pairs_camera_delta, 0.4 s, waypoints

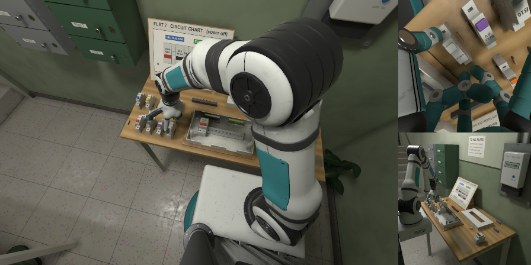R -127 -60 775, -11 42 90, 22 -87 43, 46, tips 0 -60 147, 111 -36 130, 10 14 147, -10 14 147, 20 7 93. Base. Camera 760, 0 -44 -90

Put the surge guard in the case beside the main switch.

position x=+2 y=+6 z=+17 rotation rx=+0.2 ry=-0.4 rz=+0.0 grip=-1 thumb thumb_x=+0 thumb_y=+0 thumb_z=+0 index index_x=+0 index_y=+0 index_z=+0 middle middle_x=+0 middle_y=+0 middle_z=+0 ring ring_x=+0 ring_y=+0 ring_z=+0 little little_x=+0 little_y=+0 little_z=+0 | base forward=+0 left=+0 turn_left=+0.0
